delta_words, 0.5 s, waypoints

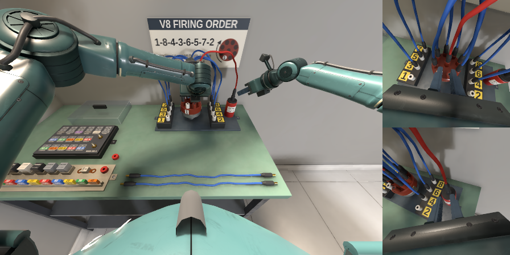R 237 284 545, -37 69 62, 84 -3 54, 19. L 2 284 512, -11 68 73, 99 6 9, 19. Base. Head 0 43. Camera 460, 0 68 73, 100 0 0

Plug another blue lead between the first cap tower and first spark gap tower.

R right 16 down 7 near 96 tipnear 12 ccw 13 tipright 22 open 8 L left 31 up 6 near 107 tipnear 20 cw 20 tipleft 18 open 8 B500500500
